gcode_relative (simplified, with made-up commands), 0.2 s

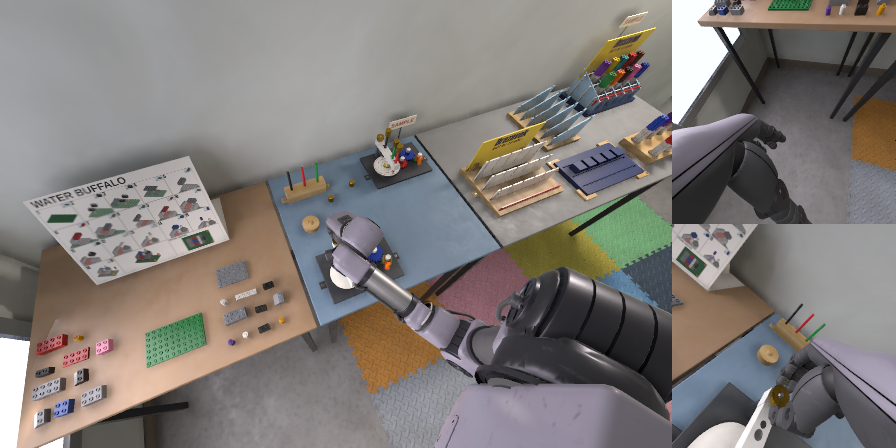R 421 -350 119, -1 -1 -100, 89 -45 0, 26, tips 15 26 124, 22 67 125, 5 67 125, -12 41 57, -28 39 53. L 76 288 52, -41 -35 -84, -86 -17 49, 96, tips 15 12 123, 26 -105 124, 5 -106 125, -16 -106 122, -40 -102 103. Base. Head -53 60. Camera 200 -53 855, 30 -40 -87, -80 -60 0

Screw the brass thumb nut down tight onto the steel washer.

T1 G91 G1 X-0.6 Y-0.2 Z0.0 A-0.1 B-0.1 C2.5 S24.7
T1 M100 (thumb) 0.2 1.0 -0.1
